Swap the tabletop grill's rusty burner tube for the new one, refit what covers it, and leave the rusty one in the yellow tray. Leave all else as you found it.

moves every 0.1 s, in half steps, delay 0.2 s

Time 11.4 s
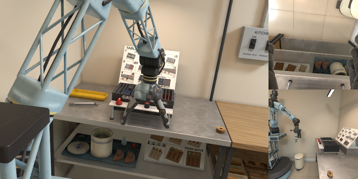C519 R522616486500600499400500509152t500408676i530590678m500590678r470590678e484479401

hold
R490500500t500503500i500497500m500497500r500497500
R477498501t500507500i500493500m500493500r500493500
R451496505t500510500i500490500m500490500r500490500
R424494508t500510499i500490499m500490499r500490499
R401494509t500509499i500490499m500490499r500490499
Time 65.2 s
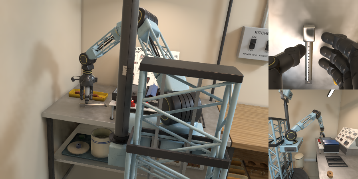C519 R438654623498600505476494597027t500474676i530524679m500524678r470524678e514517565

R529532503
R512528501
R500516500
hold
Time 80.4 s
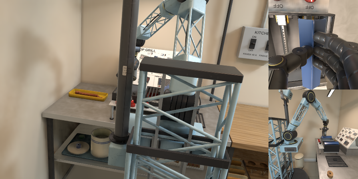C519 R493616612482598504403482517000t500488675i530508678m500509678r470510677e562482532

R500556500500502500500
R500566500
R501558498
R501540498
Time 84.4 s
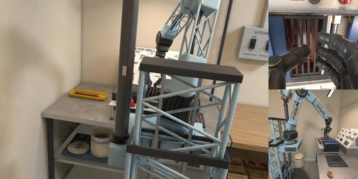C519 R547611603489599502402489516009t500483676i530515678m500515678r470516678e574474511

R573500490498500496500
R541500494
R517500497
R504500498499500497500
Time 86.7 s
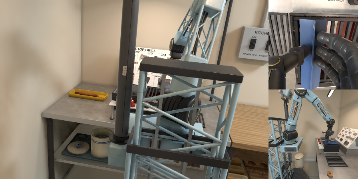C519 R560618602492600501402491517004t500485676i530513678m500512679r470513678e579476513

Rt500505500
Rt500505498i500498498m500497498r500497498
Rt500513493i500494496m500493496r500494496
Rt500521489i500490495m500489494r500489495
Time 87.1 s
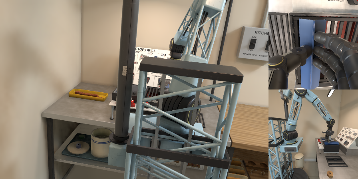C519 R560618602492600501402491517000t500487677i530509679m500509679r470509679e579476513

Rt500521488i500489495m500488494r500488494
Rt500521489i500488495m500487494
Rr500488495
hold
R500498500
R500494500
R500488500
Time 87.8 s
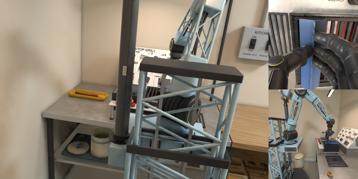C519 R560618602492600501402491517000t500489675i530509678m500509678r470509678e579476513

R500480500
R501474498
R501472498
R500480500
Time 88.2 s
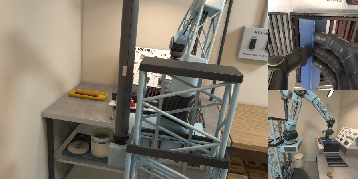C519 R560615602491600501402491517000t500489675i530509678m500509678r470509678e578475511

R499490502
hold
hold
hold
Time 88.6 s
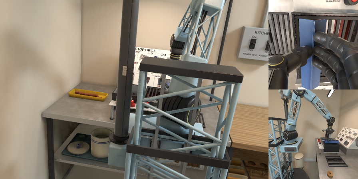C519 R560613602492600501402491517000t500489675i530509678m500509678r470509678e577474509

R490492500
R476486503501500498500
R444484507
R416488512501500496500
R392492515499498494500
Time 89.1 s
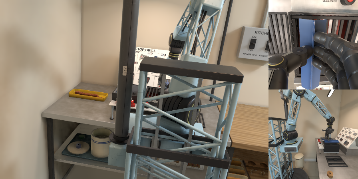C519 R555611602492600501402492517000t500489675i530509678m500509678r470509678e575474509

R382494516499498494500
R377498517499498494500
R378502518501500496500e472516551
R387510516501500496500e474518555
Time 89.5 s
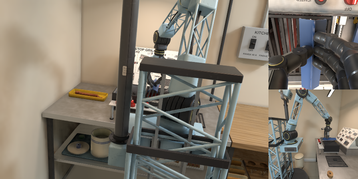C519 R530610606497600500401497516000t500489675i530509678m500509678r470509678e569475516

R402516512501500496500e474520552
R433520509
R461520504
R486512503
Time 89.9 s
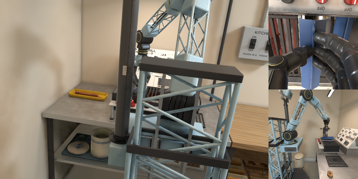C519 R513613608500600500401500516000t500489675i530509678m500509678r470509678e564479527

hold
R500498500
hold
hold
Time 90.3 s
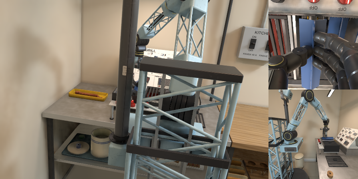C519 R511615609500600500401500516000t500489675i530509678m500509678r470509678e563480528

hold
R500504500
R501512498
R501526498501498498500
R500538500
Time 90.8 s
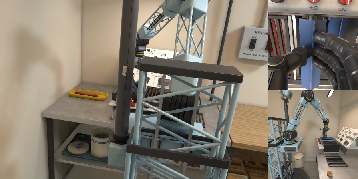C519 R511616609500600500401500516000t500489675i530509678m500509678r470509678e563480529

R500556500
R502568501
R500560500
R500542500
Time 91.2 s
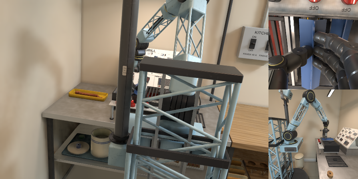C519 R512624609500600500401500515000t500489675i530509678m500509678r470509678e563484535

R498520499502500501500i500490496r500487494
R496508499
R496502499
R498502499
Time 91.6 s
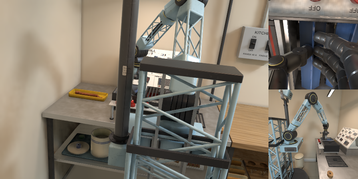C519 R511632609500600501401500515000t500489675i530509678m500509678r470509678e562486539

R500502500
R502504501
hold
hold
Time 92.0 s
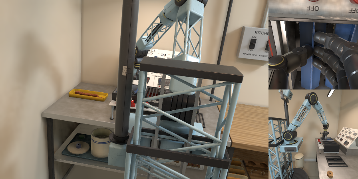C519 R511633609500600501401500515000t500489675i530509678m500509678r470509678e562486539

hold
Rt500511495i500495498m500493497r500494497
Rt500501500i500499500m500499500r500499500
Rt500499500i500501500m500501500r500501500
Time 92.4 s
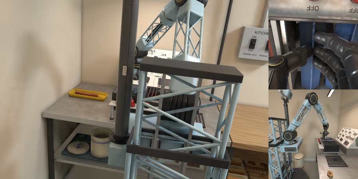C519 R511633609500600500401500515000t500488675i530509678m500509678r470509678e562486540

hold
Rt500500499i500501500m500501500r500501500
Rt500500499i500502500m500502500r500502500
Rt500497499i500505500m500505500r500505500
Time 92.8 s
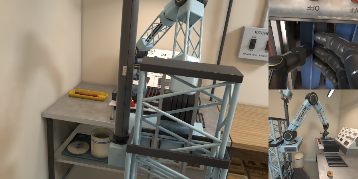C519 R511633609500600501401500515002t500485676i530510678m500511678r470511678e562486539

Rt500496499i500505500m500506500r500505500
Rt500495500i500504500m500504500r500504500
Rt500498500
hold
hold
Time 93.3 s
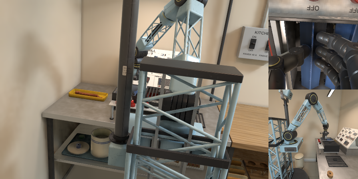C519 R511633609500600501401500515011t500481675i530515678m500516678r470515678e562486539

R501492498
R501476498
R501454498
R503434499
R519432496
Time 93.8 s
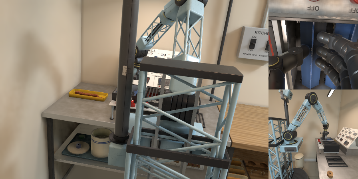C519 R511629609500600501401500515011t500481675i530515678m500516678r470516678e562484536

R553442493
R588460488
R617474486
R631486483
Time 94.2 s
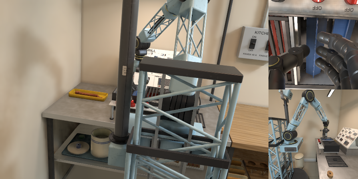C519 R520617607500600501401500515011t500481675i530516678m500516678r470516678e566479526

R636494482
R637500481
R637500481
R637500481
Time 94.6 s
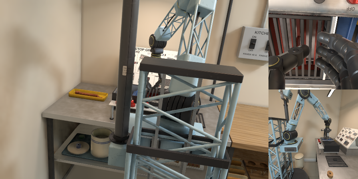C519 R547615604499600501401499515011t500481675i530516678m500516678r470516678e573475515

R636500482
R636500482e541502475
R637502481
R635506481
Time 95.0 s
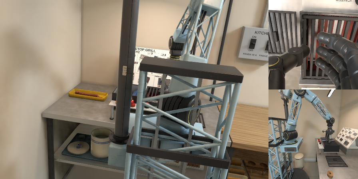C519 R574615600499600501401499515011t500481675i530516678m500516678r470516678e580474509

R625512482500500500500
R598524488
R565536491
R529560496498500499500
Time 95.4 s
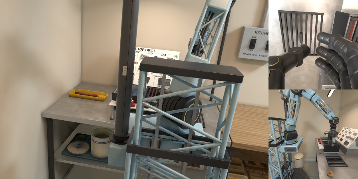C519 R596617597498600501401498515011t500481675i530516678m500516678r470516678e589476506

R508586498
R502608501
R499616502
R496602499
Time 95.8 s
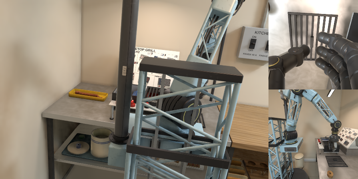C519 R603633596498600500401498515011t500481675i530516678m500516678r470516678e597482515

R496574499
R498540499
R500516500
hold
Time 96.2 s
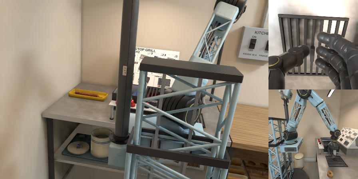C519 R602649596498600500401498515011t500481675i530516678m500516678r470516678e602489525

hold
hold
R501504516t500499501i500503501m500502500r500502500
R504512532500502500500
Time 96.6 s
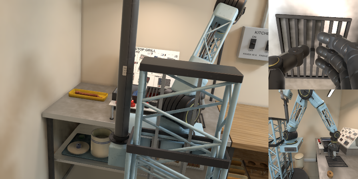C519 R602650596498600500401498515011t500481675i530516678m500516678r470516678e602489525

R508526549t500499500i500502500m500502500
R508536552
R505538535
R501532516
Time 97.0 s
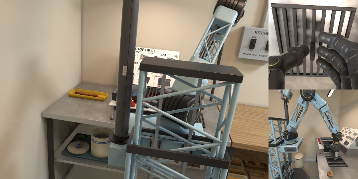C519 R604655606498600500401498516014t500480676i530518678m500518678r470518678e604494533

R500518500
hold
hold
Rt500500501i500499500m500498500r500498500
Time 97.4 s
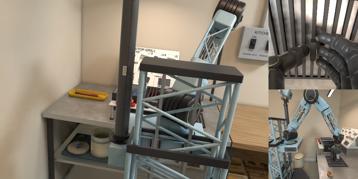C519 R604658606499600500401499516014t500480675i530518678m500518678r470518678e605497536

R500500500t500504501i500495500m500494500r500495500
Rr500495500
Rt500505500i500495500m500494500r500494500
Rt500501500i500495500m500500499r500494500
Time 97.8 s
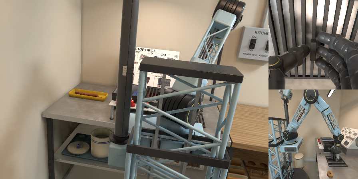C519 R604658606499600500401499516009t500482676i530514678m500515679r470513678e605497536

Ri500495500r500494500
Ri500495500r500499500
Rt500507497i500498499m500494498r500497498
Rt500517493i500494497m500489497r500492496
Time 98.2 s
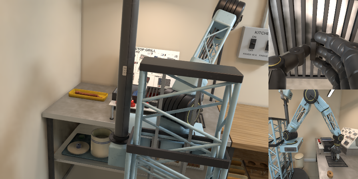C519 R604658606499600500401499516009t500483676i530509678m500515678r470510679e605497536

Rt500526487i500489494m500485494r500487493
Rt500527486i500488494m500484494r500486494
R498500499m500483493r500489495
Ri500495498m500481492r500495498
R498496499i500497499m500480492r500497499
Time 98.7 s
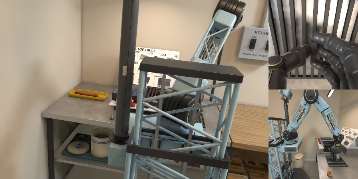C519 R604658606499600500401499516006t500486675i530503675m500515678r470502675e605497536

R498490499i500498499
R498482499501500503500
R500474500503500509500
R503470499504500515500t500525487i500496499m500478491
R506470499503500517500
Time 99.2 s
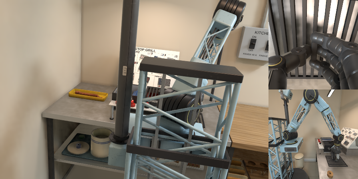C519 R603657606496600501401496516005t500487675i530504675m500516679r470503675e607497534

R503466499503500514500m500476489
R502452501502500508500
R500434500i500495498m500474489r500495499
R500414500
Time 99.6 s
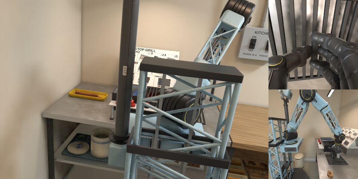C519 R604651606487599502402487516005t500488675i530503676m500517679r470503676e613496527

R498398499
R497384501m500473488
R484384501
R465394505
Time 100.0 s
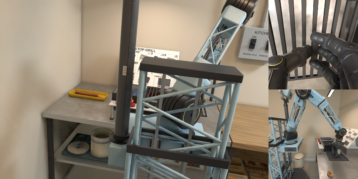C519 R604632606487599503402487516005t500488675i530503676m500517680r470502676e607488517

R438414508
R414434511i500497499m500472487r500496498
R395452515
R387470516
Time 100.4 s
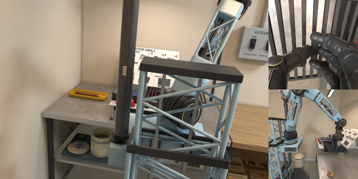C519 R593615608487599503402487516005t500488675i530503676m500517680r470502676e597480511

R381484517e470496518
R381492517e473500525
R381494517501500503500e471502528
R381494517m500471486r500497499
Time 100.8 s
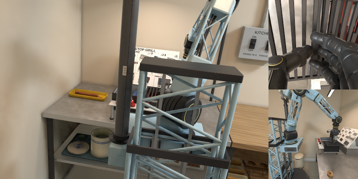C519 R572612611487599502402487516005t500488675i530503676m500517680r470502676e589479514

R379494516
R382494516
R381492517
R381494517
